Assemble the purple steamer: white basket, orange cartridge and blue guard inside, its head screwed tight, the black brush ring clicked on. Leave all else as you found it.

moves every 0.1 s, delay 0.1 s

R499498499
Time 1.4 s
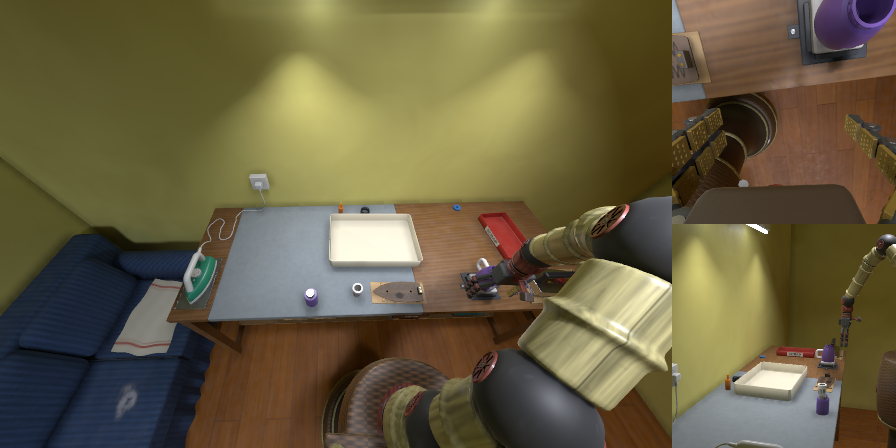C549 R638693335500600500600500493132e588546285

B503499500
B510497500
B519493500
B527490500
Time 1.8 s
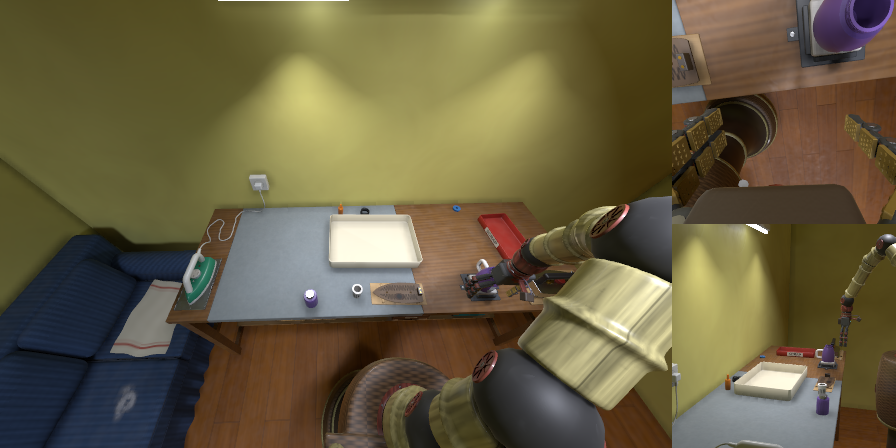C549 R639693336500600501600500493132e588546286

B533488500
B537487500
B538486500
B535487500
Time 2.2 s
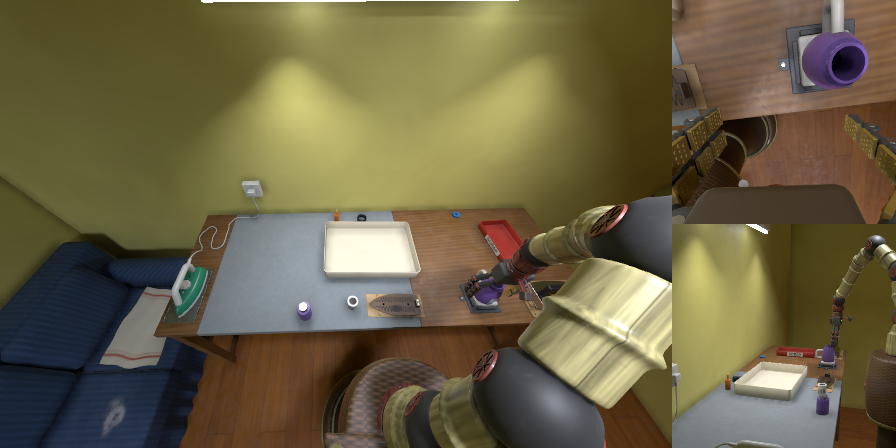C549 R638693335500600500600500493132e587547284

B530489500
B523492500
B514495500
hold
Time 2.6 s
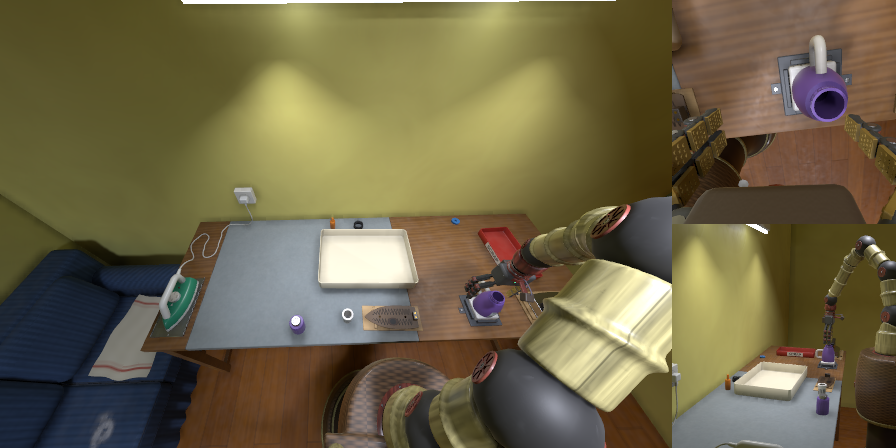C549 R638693334500600500600500493132e587546283

hold
hold
hold
hold
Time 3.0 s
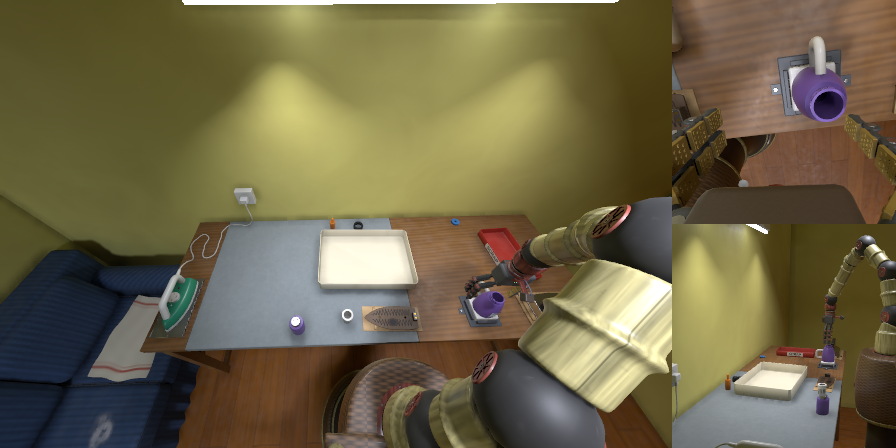C549 R638693335500600501600500493132e588546285

hold
hold
hold
R475499497500497500460
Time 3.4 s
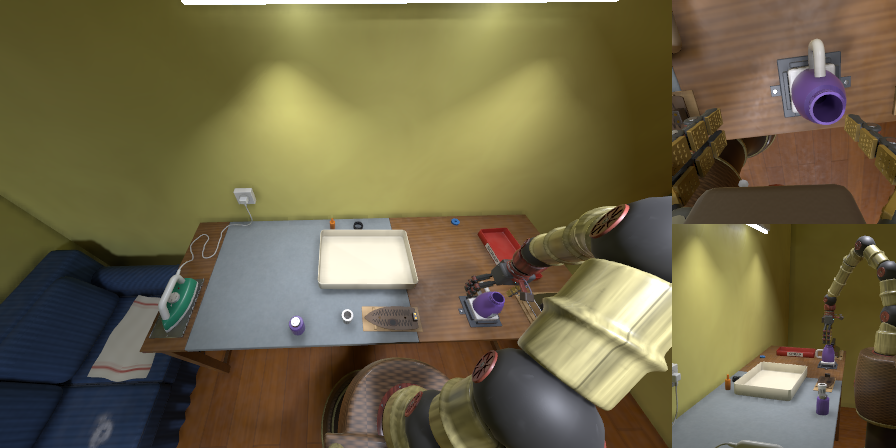C549 R638693335500600500600500493132e588546285

R452500496500495500460
R439500495500493500460
R439499495500493500500
R441500495500493501500
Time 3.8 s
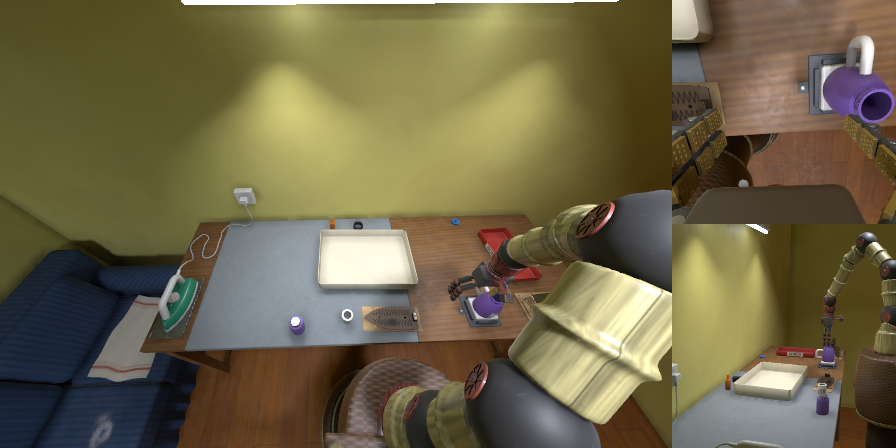C549 R620694334501600500600499501132e580543284

R442500495501493501500
R442500495501493501460
R441500495500493501460
R441500495500493501460
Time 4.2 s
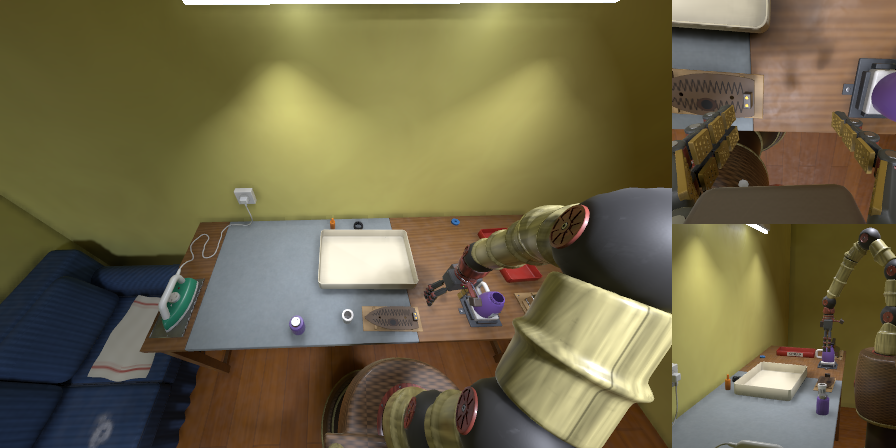C549 R596695332501600500599499510105e568539281

R441501495500494501466
R441501495500494502500
R442500495500493502500
R442500495500493502500
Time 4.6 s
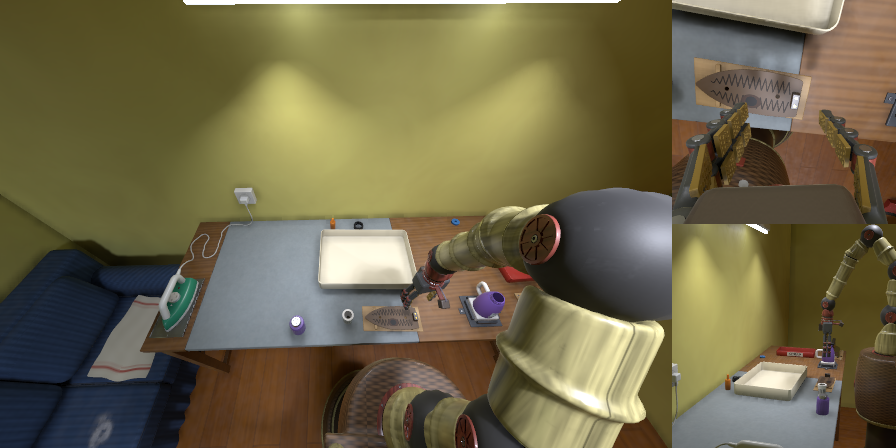C549 R571695331501600500598499519079e558538278

R442500496501493501500
R442501495501493501500
R442501495500493502500
R442501495500493502500
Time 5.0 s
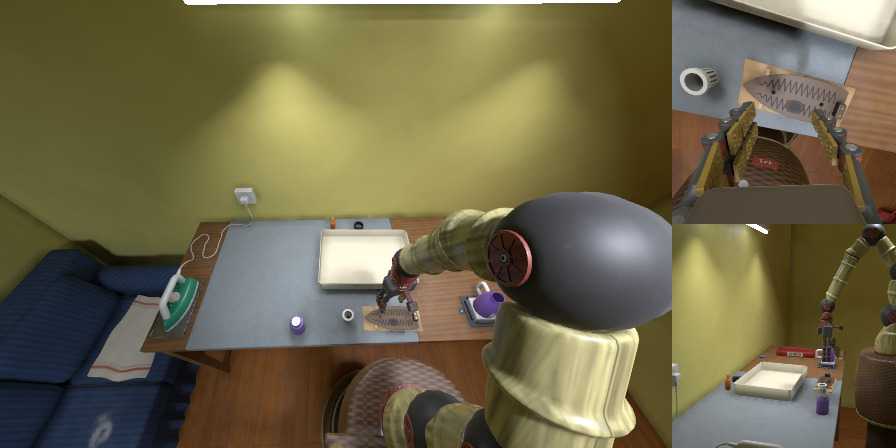C549 R547696330502600501596498529067e549537277

R442501496500493502500
R443504495500493502500
R446510496500494502500
R458526497500495502500
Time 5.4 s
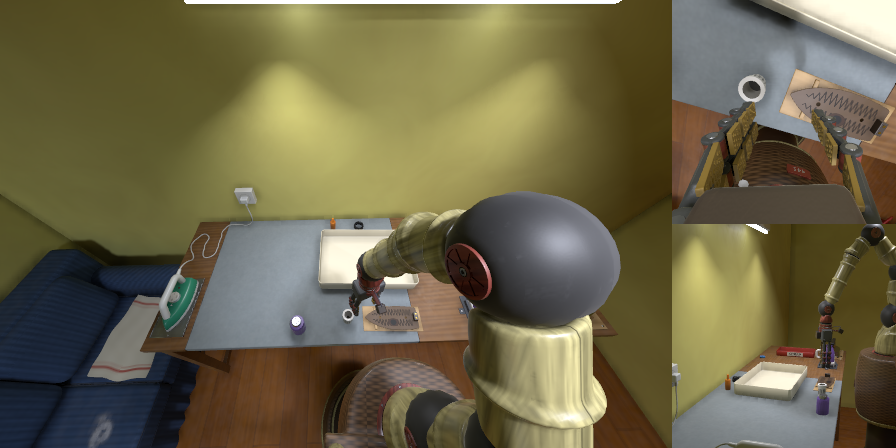C549 R524698328502600500592498538067e539538278

R472538498
R486529498500498502500
hold
hold
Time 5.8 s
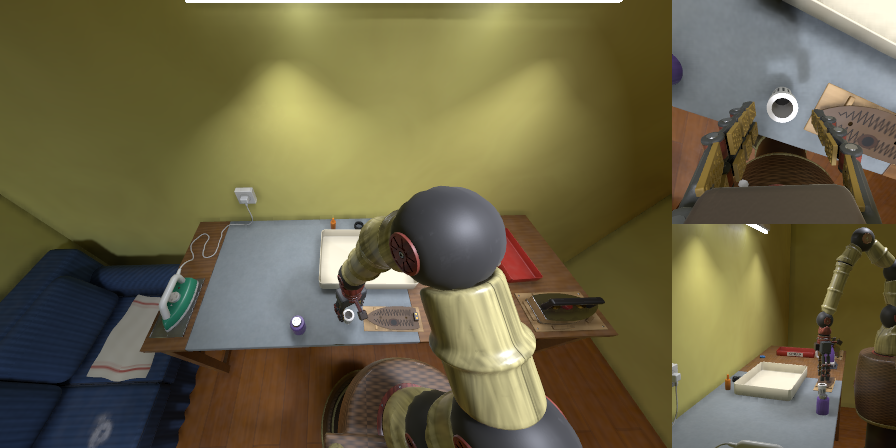C549 R513710327501600500591499542067e530545288

hold
R501499499
hold
R500503500
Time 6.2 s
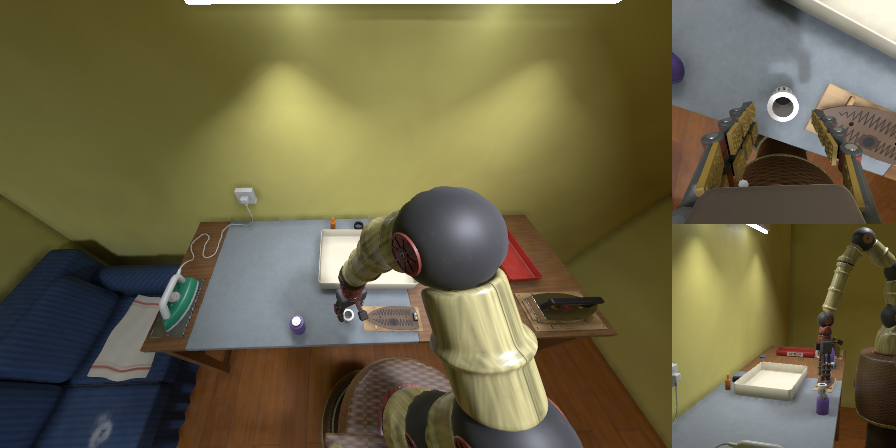C549 R513710328500600501591500542067e530545288

R500508500
R501514499
R500519499
R500519499
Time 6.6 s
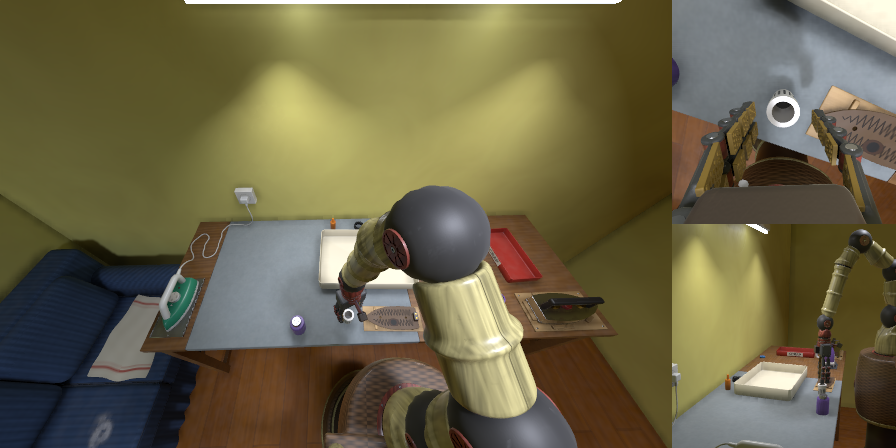C549 R513714328500600500591500542067e529547291

R501514499
R501507499
hold
hold
